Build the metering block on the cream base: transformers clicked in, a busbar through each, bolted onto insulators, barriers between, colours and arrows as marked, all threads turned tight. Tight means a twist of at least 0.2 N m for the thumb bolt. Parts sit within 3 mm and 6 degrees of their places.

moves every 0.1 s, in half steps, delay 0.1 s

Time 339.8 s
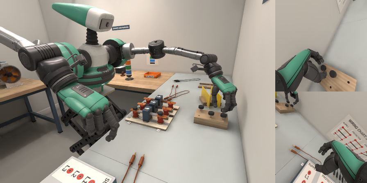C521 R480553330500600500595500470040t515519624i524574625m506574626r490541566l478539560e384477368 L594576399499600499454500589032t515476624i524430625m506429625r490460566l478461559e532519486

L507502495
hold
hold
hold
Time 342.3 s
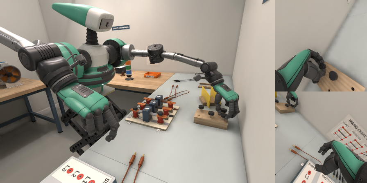C521 R480553330500600500595500470040t515519624i524574625m506574626r490541566l478539560e384477368 L597585399501600500447500585019t516468623i524434625m506434625r490460563l479461557e530524482

L500450500l500500498
L499430501r500499497l500500498
L493424505
L479432508r500499497l500499498e510446533
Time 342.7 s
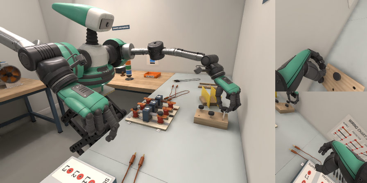C521 R480553330500600500595500470040t515519624i524574625m506574626r490541566l478539560e384477368 L597575399501600500447501585019t516469624i524435625m505435625r490460560l479461554e531520484

L464446516e513438552
L438466530e514430577
L413482540t500486496m501507498r500499498l500499499
L395496548500500503500
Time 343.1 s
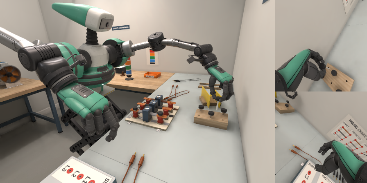C521 R480553330500600500595500470040t515519624i524574625m506574626r490541566l478539560e384477368 L588566403501600500447501585019t516469624i524435625m505436625r490459558l478460552e533508494

L387500551
L385502553r500498499l500499499e484440572
L384502552e487460569
L385500550
